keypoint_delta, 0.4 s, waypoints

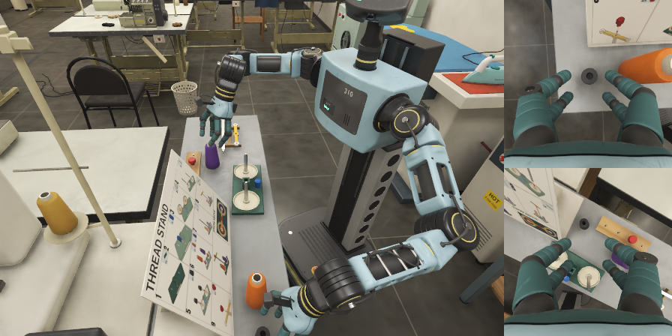R -124 525 753, -32 92 -22, -55 1 84, 46, tips 19 -31 131, 19 31 131, -19 31 131, -19 -31 131. L 51 669 242, -47 88 -1, -3 -1 100, 46, tips 19 31 131, 19 -31 131, -19 -31 131, -19 31 131. Base. Camera 754, 0 66 76, 100 -1 0

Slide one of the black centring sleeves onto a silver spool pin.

R473485531488492487482491483t500500500i500500500m500500500 L500514501501499495500499504t500500500i500500500m500501500r500500500 B500500500
